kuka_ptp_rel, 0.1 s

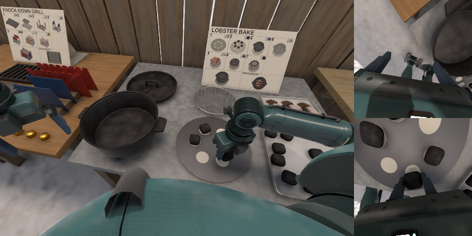R joints 31 63 -51 134 62 -95 56, 300 -244 56, 0 0 -100, 9 -100 0, 43. L joints 90 64 -82 119 -86 96 -108, 391 267 208, 1 0 -100, 29 -96 1, 110. Torso joints 321. Base. Camera 105 -19 526, 64 -16 -75, -25 -97 0

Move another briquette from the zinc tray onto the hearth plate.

R: PTP_REL {A1 -0.27, A2 -0.13, A3 -0.23, A4 -0.38, A5 -0.46, A6 0.36, A7 -0.22}
R: GRIP(32.6)
